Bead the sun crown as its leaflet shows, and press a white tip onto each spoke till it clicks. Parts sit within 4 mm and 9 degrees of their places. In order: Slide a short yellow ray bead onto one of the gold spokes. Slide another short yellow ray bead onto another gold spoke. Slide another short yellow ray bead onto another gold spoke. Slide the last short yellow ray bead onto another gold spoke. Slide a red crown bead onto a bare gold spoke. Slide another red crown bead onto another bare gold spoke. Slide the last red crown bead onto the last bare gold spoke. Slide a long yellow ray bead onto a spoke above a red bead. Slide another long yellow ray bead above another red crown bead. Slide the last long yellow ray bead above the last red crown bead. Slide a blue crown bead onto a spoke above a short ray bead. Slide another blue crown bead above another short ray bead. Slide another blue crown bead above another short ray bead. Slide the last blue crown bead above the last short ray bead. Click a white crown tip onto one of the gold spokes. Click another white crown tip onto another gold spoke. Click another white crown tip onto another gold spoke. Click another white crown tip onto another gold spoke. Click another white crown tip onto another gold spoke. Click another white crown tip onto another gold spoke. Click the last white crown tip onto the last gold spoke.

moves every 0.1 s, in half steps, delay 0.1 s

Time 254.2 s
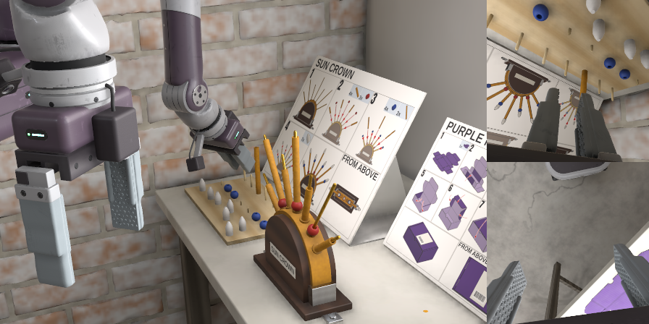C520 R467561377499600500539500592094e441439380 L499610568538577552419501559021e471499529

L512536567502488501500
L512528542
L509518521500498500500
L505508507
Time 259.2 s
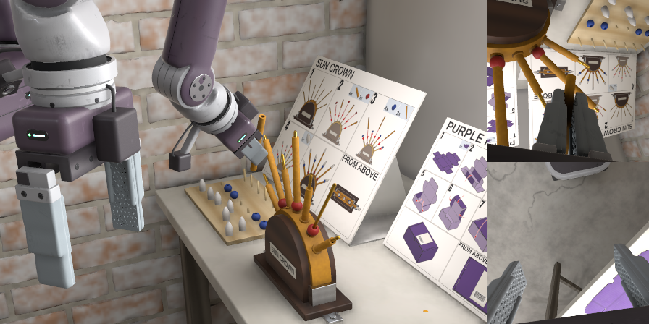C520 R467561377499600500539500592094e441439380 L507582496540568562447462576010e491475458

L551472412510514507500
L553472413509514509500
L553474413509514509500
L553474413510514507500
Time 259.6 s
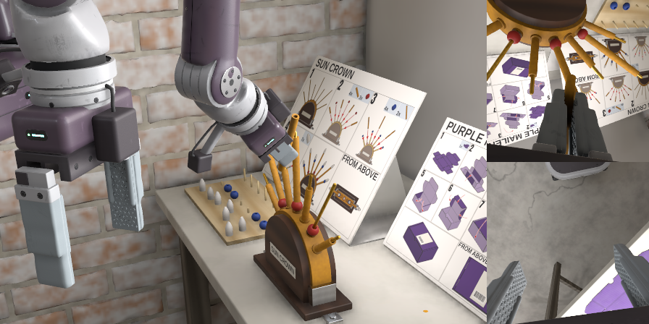C520 R467561377499600500539500592094e441439380 L518576477542566562457454578010e489470443

L553472413511514508500
L552474414511514510500
L548482422509514509500
L542492434508512506500
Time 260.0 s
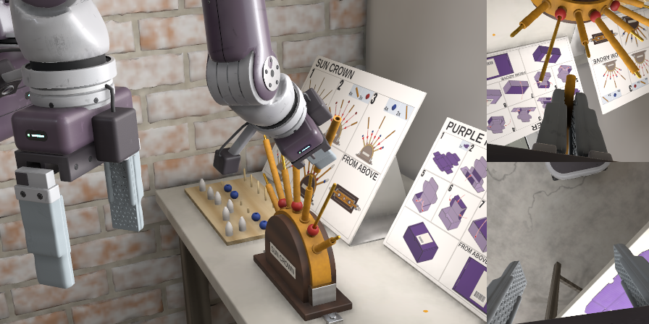C520 R467561377499600500539500592094e441439380 L528571460544564563467446578010e487468435

L523506465505508503500
L506516494502506501500
L499512506
hold
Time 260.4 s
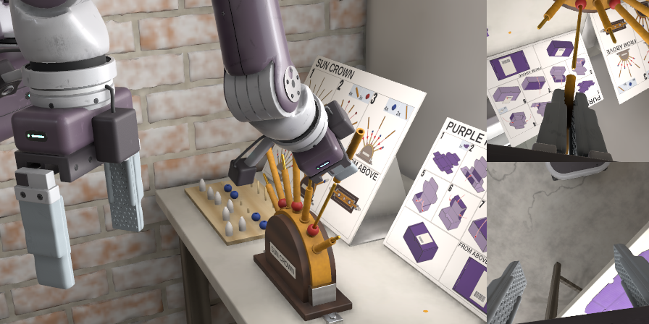C520 R467561377499600500539500592094e441439380 L532573454546563563473442577010e488472430

hold
hold
L495502504
L495508509499498502500
L496510512
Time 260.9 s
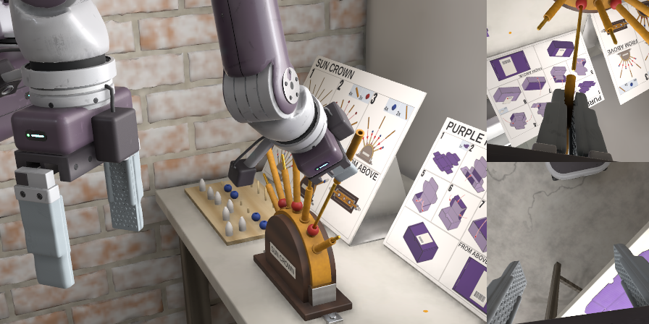C520 R467561377499600500539500592094e441439380 L532573455546563563473443577010e489473430

L494512511
L493516512
L492520516
L490528519
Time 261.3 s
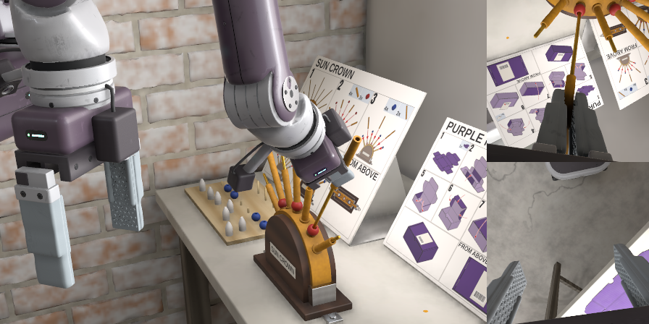C520 R467561377499600500539500592094e441439380 L532577457545563563473443577010e490475431

L490536524
L487542529
L485546533
L485548533
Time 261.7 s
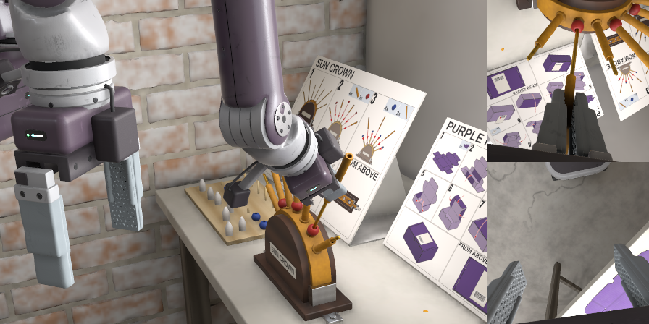C520 R467561377499600500539500592094e441439380 L530585463545563563473443577010e493483433

L486546531
L488542527
L489534521
L491522513
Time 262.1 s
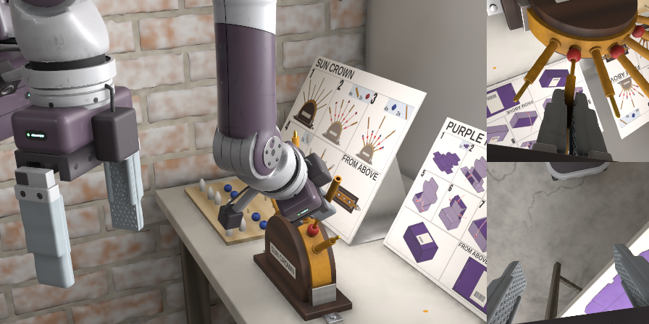C520 R467561377499600500539500592094e441439380 L527595469545563563473443577010e496492436

L494512506500500500508
L496506503
hold
hold
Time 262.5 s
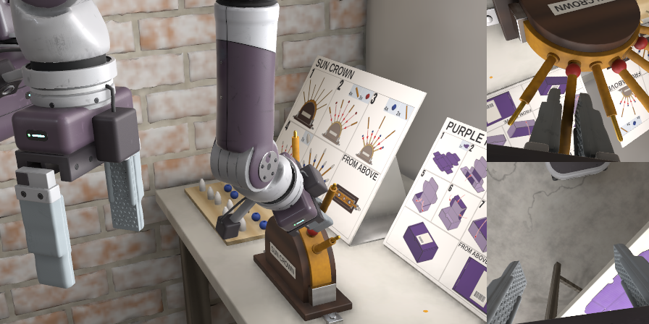C520 R467561377499600500539500592094e441439380 L527598471545563563472442577018e496494436

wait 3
L497498501
hold
hold
L487494495
L475490487
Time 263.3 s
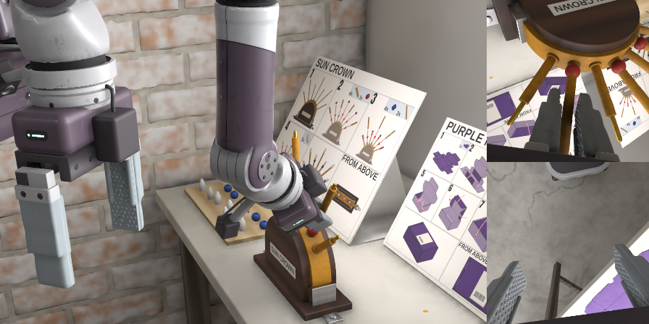C520 R467561377499600500539500592094e441439380 L526598471545563563472443577018e495493436

L457482475
L442480474498500499500
L441494509494494494500
L449510554487488491503
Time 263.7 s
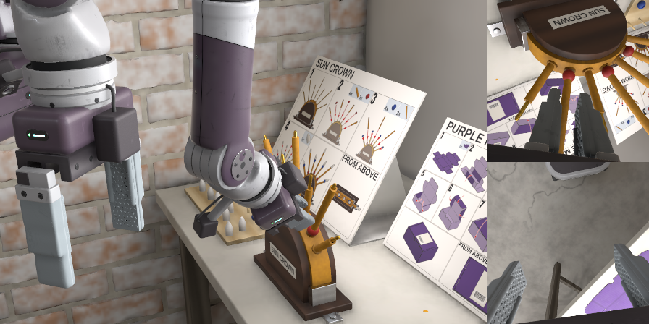C520 R467561377499600500539500592094e441439380 L516595467545564562472444578018e490490430

L458522584483484489500
L466528595481482488500
L466528598481482488500
L467528596481484488504
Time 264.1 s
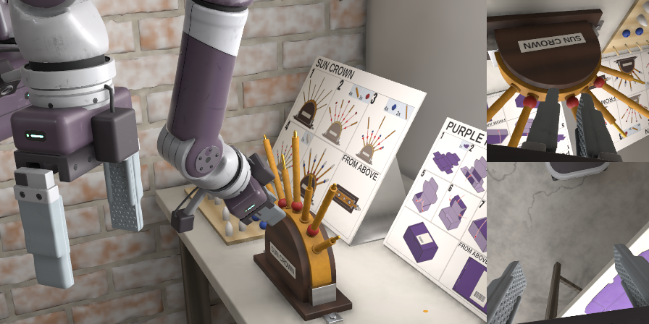C520 R467561377499600500539500592094e441439380 L508600485543568560458456580021e495495448

L467528593482484486500
L467526593482482486500
L467526593482482486500
L470528595482482486503
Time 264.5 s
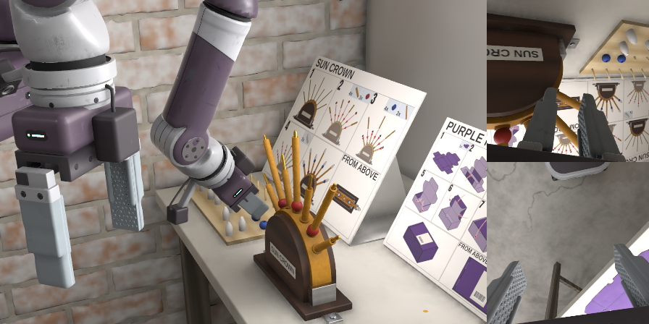C520 R467561377499600500539500592094e441439380 L502606506542571556444472578025e496501478

L473528594481484488500
L477526594481484488500
L485526596482482486500
L496526597482482486500
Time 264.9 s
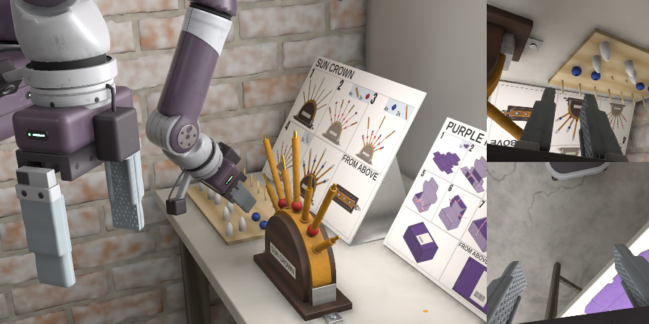C520 R467561377499600500539500592094e441439380 L498613527542575551433488573028e485504509

L504532586485486490500
L513534570490490493500
L517530545
L513520523498498499500
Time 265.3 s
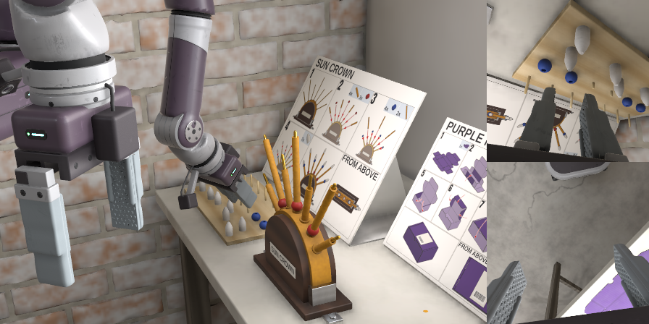C520 R467561377499600500539500592094e441439380 L500621545543576548426499567028e477509521

L505508507
L500502500
hold
hold
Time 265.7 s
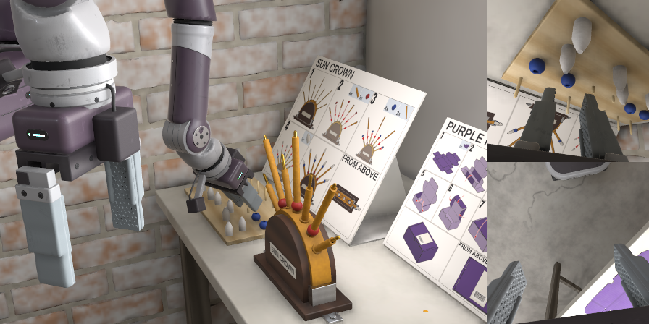C520 R467561377499600500539500592094e441439380 L501623547543577548425500567028e478510521

hold
hold
L499496497
hold
L499498497
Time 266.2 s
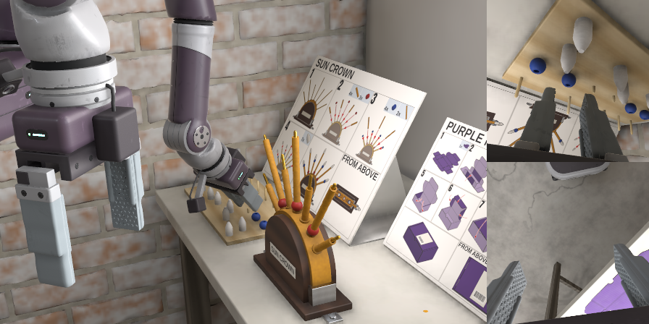C520 R467561377499600500539500592094e441439380 L501623547543577548425500567028e478510521

hold
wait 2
L503508504
L506518510501500498500
L510524515
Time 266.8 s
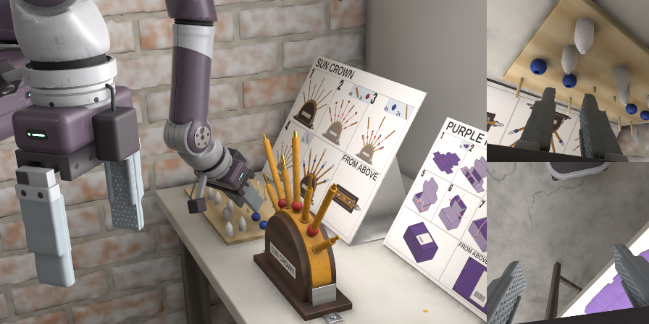C520 R467561377499600500539500592094e441439380 L502624548543576548426500567028e478513521

L512524515
L510518512
L507512508
L503506504
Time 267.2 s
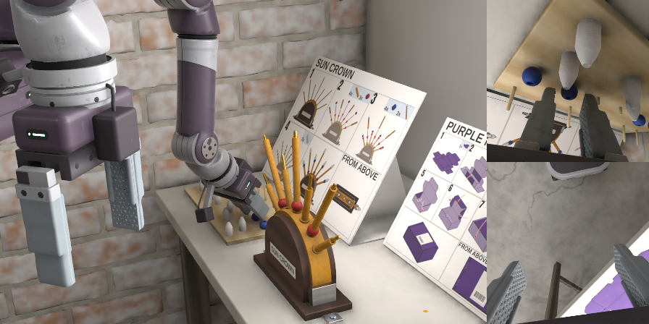C520 R467561377499600500539500592094e441439380 L505629551543576548425500567028e478517521

L502502501
hold
hold
L498498499498500499484
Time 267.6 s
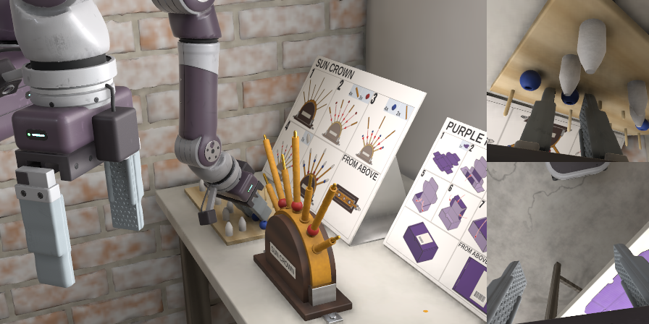C520 R467561377499600500539500592094e441439380 L505630551543576548425500567028e478518521

hold
hold
hold
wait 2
L498486499
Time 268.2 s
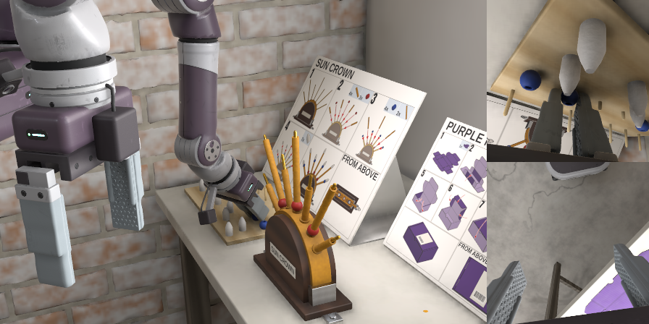C520 R467561377499600500539500592094e441439380 L505630551543576548425501567017e478518521

L496474498
L497458496498502499500
L500448496496504495500
L503454490487508491500
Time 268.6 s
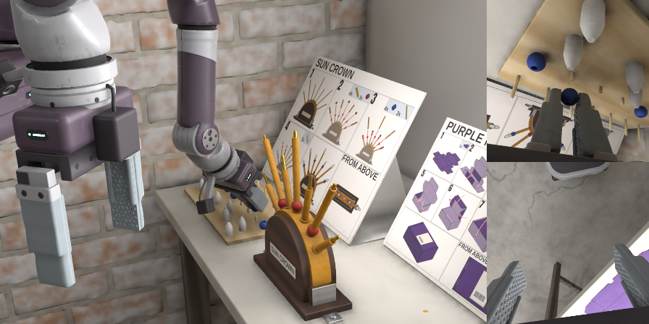C520 R467561377499600500539500592094e441439380 L505622551545577546426503568017e477510522

L502464483479512484500
L502468479474514481500
L503468477474516481500
L503466477474516481500
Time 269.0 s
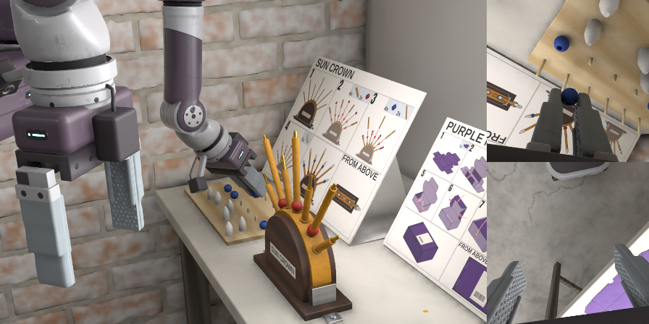C520 R467561377499600500539500592094e441439380 L506615547557577528435522572017e471502528

L503466477473516479500
L502466479473516479500
L501466478472518481500
L501464478474518481500
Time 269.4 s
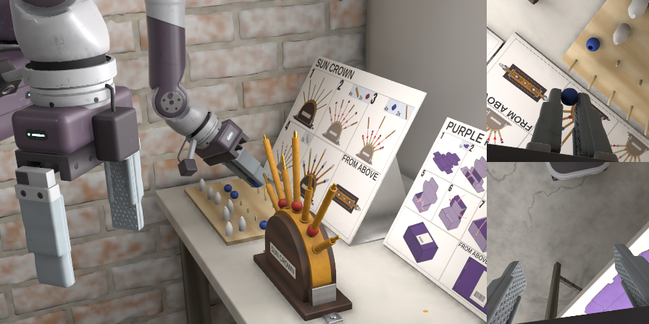C520 R467561377499600500539500592094e441439380 L507608542569572506448544573017e464499535

L499464477474516481500
L501464478472516481500
L500464475472516481500
L499462477474516481500
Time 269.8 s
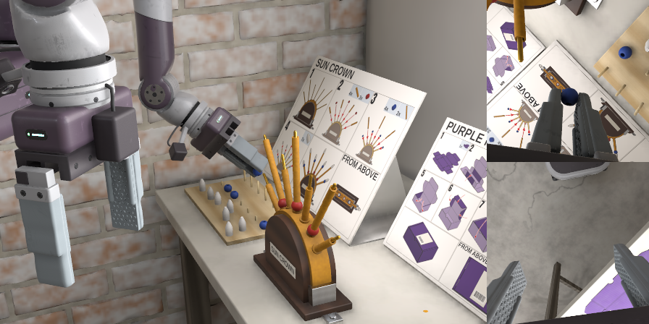C520 R467561377499600500539500592094e441439380 L507601537577561484463564567017e458498539

L499464477474516481500
L502474471475516482500
L504484463479512484500
L506498467487508491500
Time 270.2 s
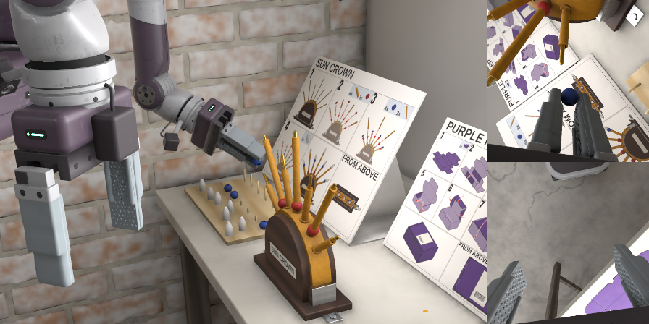C520 R467561377499600500539500592094e441439380 L507595531581548466478579558017e456501542

L507506474
L503506486
hold
hold
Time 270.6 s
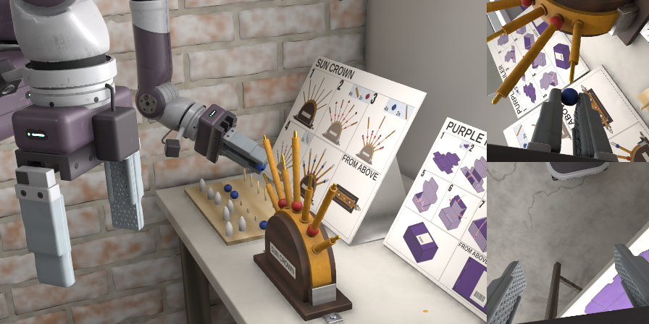C520 R467561377499600500539500592094e441439380 L508597528581546464480580556017e457503541

hold
L501500494498500499500
L504504488
L505506487
L504506488
